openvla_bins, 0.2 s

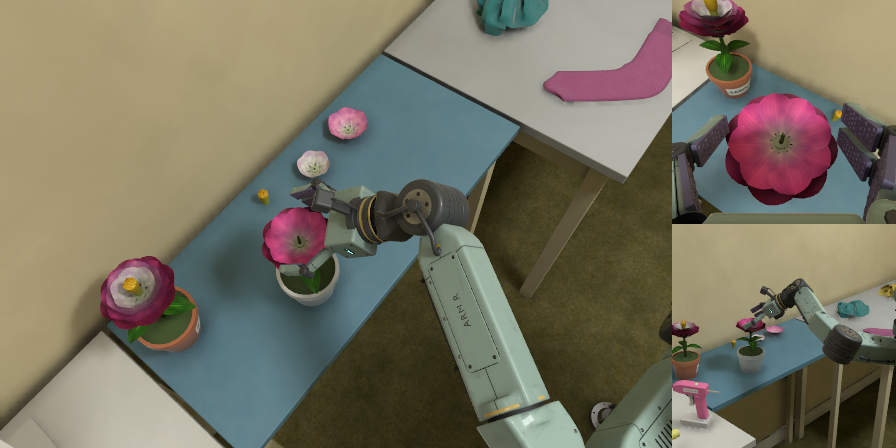R -63 13 831, -74 12 67, 18 -91 37, 108. Base. Camera 942, -8 -48 -87

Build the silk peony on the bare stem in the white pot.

128 111 117 129 130 131 201 128 128 128
